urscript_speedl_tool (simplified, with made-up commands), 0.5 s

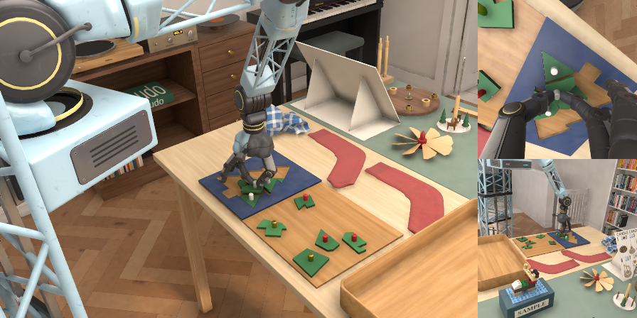R -27 805 1193, -5 100 3, -88 -6 47, 7, tips 0 -17 175, 30 95 176, 0 13 177, -30 101 174. Camera 861, -5 52 85, 100 9 0

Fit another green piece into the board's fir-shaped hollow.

speedl(in_tool([0.001, 0.004, 0.010, 0.25, -0.10, 0.03]), a=5)
rq_move(255)
set_thumb([0.000, 0.000, 0.000])
set_index([0.000, 0.000, 0.000])
set_middle([0.000, 0.000, 0.000])
set_ring([0.000, 0.000, 0.000])
